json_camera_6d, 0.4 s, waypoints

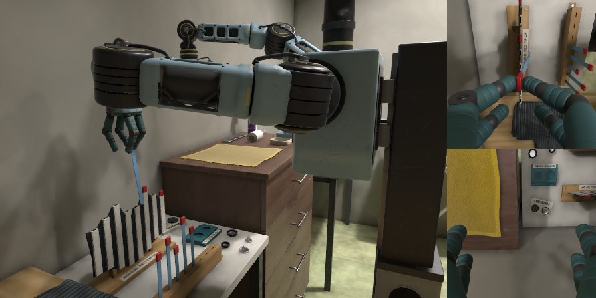R -114 -175 1113, 2 98 21, -46 19 -87, 112, tips 19 -66 131, 19 66 131, -19 66 131, -19 -66 131. L -249 -9 824, 2 98 21, 89 8 -46, 3, tips 19 8 129, 19 -12 131, -19 -22 131, -19 23 131. Base. Camera 449, -2 -98 -21
{"right": {"position": [-0.114, -0.175, 1.113], "rotation": [0.888, 0.076, -0.453, -0.459, 0.193, -0.867], "gripper": 0.112, "thumb": [0.019, -0.066, 0.131], "index": [0.019, 0.066, 0.131], "middle": [-0.019, 0.066, 0.131], "ring": [-0.019, -0.066, 0.131]}, "left": {"position": [-0.249, -0.009, 0.824], "rotation": [0.463, -0.190, 0.866, 0.886, 0.080, -0.457], "gripper": 0.003, "thumb": [0.019, 0.008, 0.129], "index": [0.019, -0.012, 0.131], "middle": [-0.019, -0.022, 0.131], "ring": [-0.019, 0.023, 0.131]}, "base": [0.000, 0.000, 0.000]}

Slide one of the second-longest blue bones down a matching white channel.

{"right": {"position": [-0.114, -0.175, 1.113], "rotation": [0.888, 0.076, -0.453, -0.459, 0.192, -0.867], "gripper": 0.112, "thumb": [0.019, -0.066, 0.131], "index": [0.019, 0.066, 0.131], "middle": [-0.019, 0.066, 0.131], "ring": [-0.019, -0.066, 0.131]}, "left": {"position": [-0.259, -0.007, 0.831], "rotation": [0.463, -0.190, 0.866, 0.886, 0.080, -0.456], "gripper": 0.001, "thumb": [0.019, 0.006, 0.128], "index": [0.019, -0.009, 0.130], "middle": [-0.019, -0.022, 0.131], "ring": [-0.019, 0.023, 0.131]}, "base": [0.000, 0.000, 0.000]}
